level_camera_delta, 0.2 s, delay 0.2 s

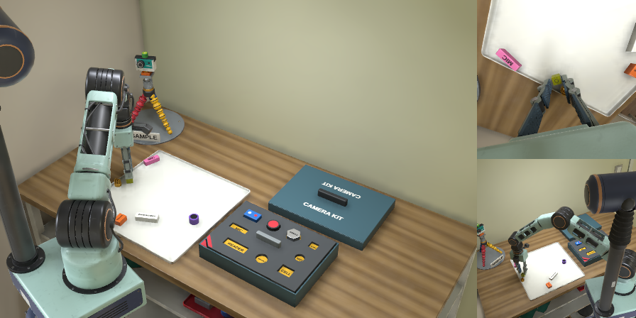R -372 1252 1636, 0 100 0, 15 0 -99, 27. Base. Camera 1307, 0 59 80, 100 1 0

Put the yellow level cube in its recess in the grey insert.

R499520499 B500500500
